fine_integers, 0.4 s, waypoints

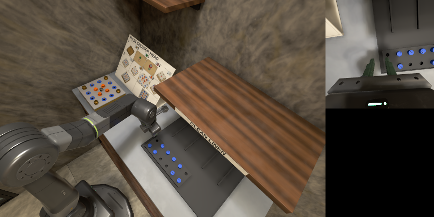R 535 -44 89, 23 -4 -97, -22 -98 -1, 30. Base. Camera 216 -278 803, 52 32 -79, 63 -77 10
53539,-4426,8924,30831,-3366,3615,3047,0,0,0

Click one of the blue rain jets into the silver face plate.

52876,-12116,7340,30937,-2796,3453,3047,4,3,-3
